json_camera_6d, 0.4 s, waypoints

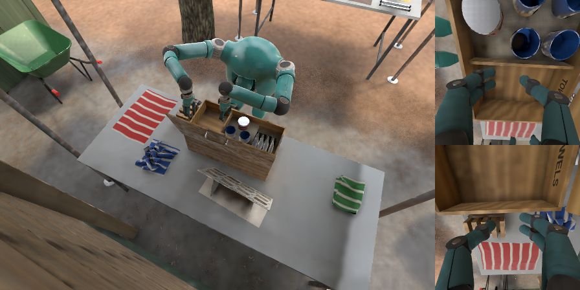R -161 -205 1387, 3 49 87, -42 79 -44, 40, tips 0 -29 145, 12 28 147, -12 28 147. L 45 -176 1364, 2 48 88, -43 79 -43, 40, tips 0 29 145, 12 -28 147, -12 -28 147. Base. Camera 1382, -3 -49 -87
{"right": {"position": [-0.161, -0.205, 1.387], "rotation": [0.906, 0.353, -0.232, -0.422, 0.794, -0.438], "gripper": 0.040, "thumb": [0.000, -0.029, 0.145], "index": [0.012, 0.028, 0.147], "middle": [-0.012, 0.028, 0.147]}, "left": {"position": [0.045, -0.176, 1.364], "rotation": [0.902, 0.368, -0.224, -0.431, 0.795, -0.427], "gripper": 0.040, "thumb": [0.000, 0.029, 0.145], "index": [0.012, -0.028, 0.147], "middle": [-0.012, -0.028, 0.147]}, "base": [0.000, 0.000, 0.000]}

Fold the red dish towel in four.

{"right": {"position": [-0.161, -0.205, 1.387], "rotation": [0.906, 0.353, -0.232, -0.422, 0.794, -0.438], "gripper": 0.041, "thumb": [0.000, -0.029, 0.146], "index": [0.012, 0.028, 0.147], "middle": [-0.012, 0.028, 0.147]}, "left": {"position": [0.045, -0.176, 1.364], "rotation": [0.902, 0.368, -0.225, -0.431, 0.795, -0.427], "gripper": 0.040, "thumb": [0.000, 0.029, 0.145], "index": [0.012, -0.028, 0.147], "middle": [-0.012, -0.028, 0.147]}, "base": [0.002, -0.071, 0.000]}
